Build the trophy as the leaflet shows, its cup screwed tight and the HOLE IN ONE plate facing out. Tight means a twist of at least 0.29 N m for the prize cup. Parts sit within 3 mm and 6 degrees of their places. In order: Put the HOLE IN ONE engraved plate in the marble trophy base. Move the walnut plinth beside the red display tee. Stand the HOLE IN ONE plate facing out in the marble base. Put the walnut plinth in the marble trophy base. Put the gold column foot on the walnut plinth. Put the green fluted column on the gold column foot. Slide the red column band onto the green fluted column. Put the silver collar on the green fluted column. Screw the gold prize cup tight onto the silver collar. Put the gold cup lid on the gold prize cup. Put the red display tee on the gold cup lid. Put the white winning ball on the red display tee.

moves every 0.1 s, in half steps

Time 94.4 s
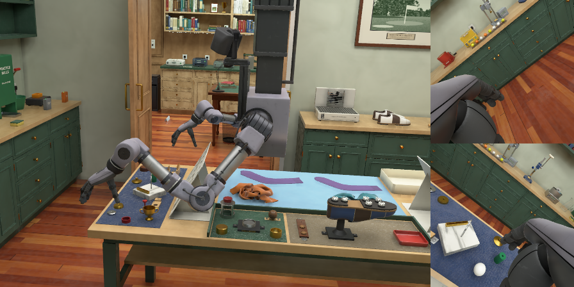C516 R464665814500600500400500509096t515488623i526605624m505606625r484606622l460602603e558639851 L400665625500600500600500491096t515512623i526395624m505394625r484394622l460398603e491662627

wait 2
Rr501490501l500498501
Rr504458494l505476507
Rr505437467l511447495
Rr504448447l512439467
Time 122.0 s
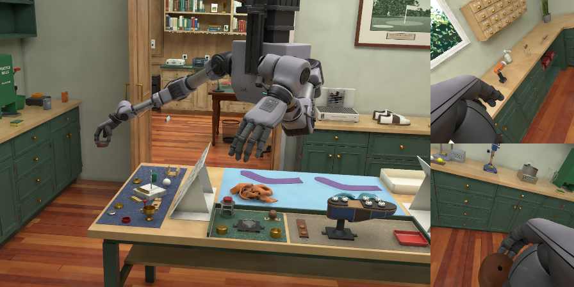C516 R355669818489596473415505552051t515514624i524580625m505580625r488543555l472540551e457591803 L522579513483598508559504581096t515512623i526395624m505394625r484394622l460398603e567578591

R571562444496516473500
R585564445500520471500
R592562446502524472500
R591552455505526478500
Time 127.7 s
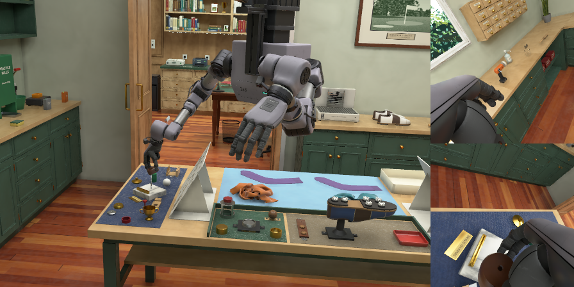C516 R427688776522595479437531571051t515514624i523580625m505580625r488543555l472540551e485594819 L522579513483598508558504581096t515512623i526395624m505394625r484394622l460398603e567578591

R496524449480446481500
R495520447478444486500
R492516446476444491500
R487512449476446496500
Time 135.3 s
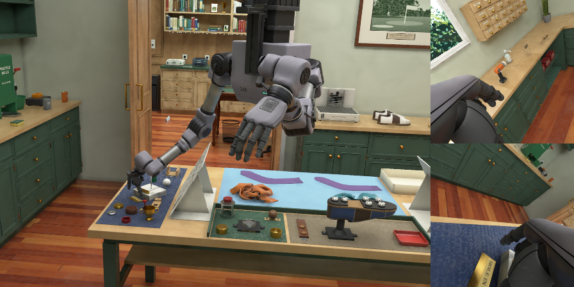C516 R406716773510599509440499580071t515488623i526604625m505543574r489540566l473538559e485630771 L522579513483598508558504581096t515512623i526395624m505394625r484394622l460398603e567578591

hold
R501500502
hold
hold
R500518500t501503501i500497501
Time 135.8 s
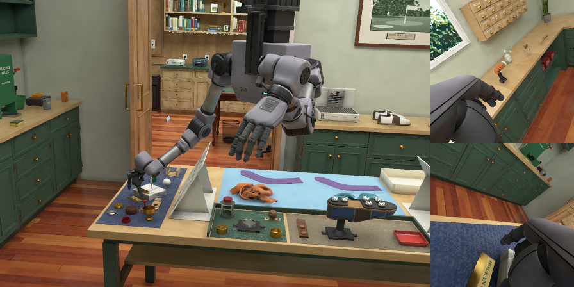C516 R406716773510599510440498580071t515488623i526604625m505543574r489540566l473538559e485630771 L522579513483598508559504581096t515512623i526395624m505394625r484394622l460398603e567578591

R500534500
R501542497t500508502i499491502m500500498r500500498l500500499
R500538500t500502501i500499500m500500499r500500501l500500501
R500522500i500502499m500500501r500500501
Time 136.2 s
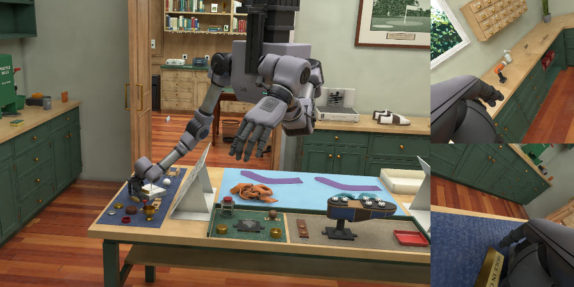C516 R406724773510599510440498580062t515494625i525597627m505543573r489540565l473538559e483631764 L522579513483598508558504581096t515512623i526395624m505394625r484394622l460398603e567578591

R500508500m500500501l500500501
Rt500498500
Ri500502500
Rt500502500i500498500
Rt500505500i499494500
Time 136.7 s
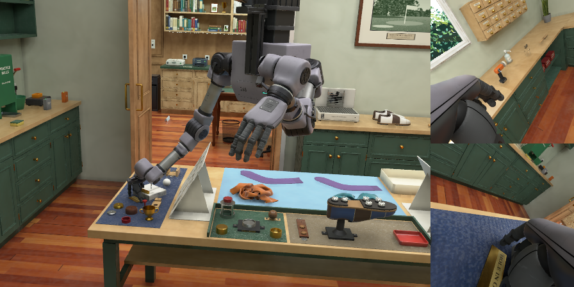C516 R406725773510599510440498580066t515492624i525601626m505543574r489540566l473538560e482631763 L522579513483598508559504581096t515512623i526395624m505394625r484394622l460398603e567578591

Rt500505500i500495500
Rt500506500i500495500
Rt500506500i499494500
Rt500506500
Rt500506500i499494500
Rt500507500i499494500
Rt500507500i499493500
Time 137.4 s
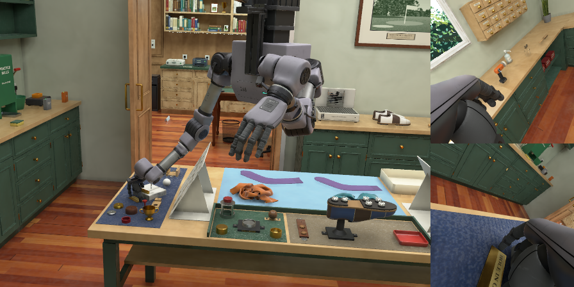C516 R406724773510599510440498580051t515502624i525591625m505543574r489540566l473538560e482631764 L522579513483598508558504581096t515512623i526395624m505394625r484394622l460398603e567578591

Rt500501500i499493500
Rt501502501i500498501
Rt501507501i500494501m500500499r500500499l500500499
Rt501510501i499492501m500500497r500500497l500500497
R502504499499500498500
Rt501510500i499491500m500500497r500500497
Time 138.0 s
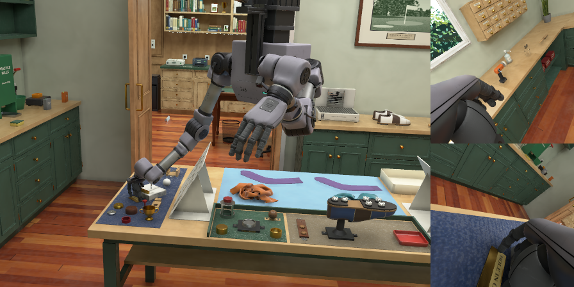C516 R405724773510599510440498580042t514508625i524586626m505544572r489540564l473538557e482631764 L522579513483598508559504581096t515512623i526395624m505394625r484394622l460398603e567578591

R504502498t501508500i499492500m500500497r500500497l500500498
R504496498t501508499i499492499m500500497r500500497l500500498
R503490501t501509499i499492499m500500497r500500497l500500498
R503480501t501509499i499491499m500500497r500500497l500500498
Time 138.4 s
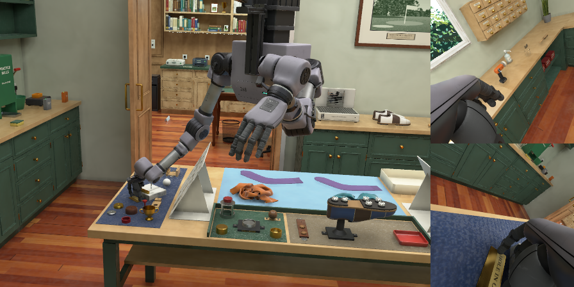C516 R406723773510599510440499580039t514510624i524583626m505544568r489540560l473538555e483631765 L522579513483598508558504581096t515512623i526395624m505394625r484394622l460398603e567578591

R500470500t501510500m500500497l500501498
R498464496500498500500t501513499i499488499m500500497r500501498l500501498
R490464487500486500500t500512498i499489498m500500497r500501498l500501498
R484470481500478500500t499497500i500500501m500500509r500500508l500499506
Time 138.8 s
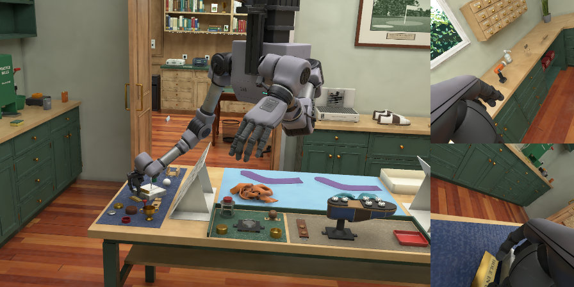C516 R405716772510599510437498578015t516525623i522568624m505544565r488541558l473539553e485630771 L522579513483598508559504581096t515512623i526395624m505394625r484394622l460398603e567578591

Rt499495501i500502501
Rt500498501i500500501
Ri500496500
R500500500t500505500i499496500
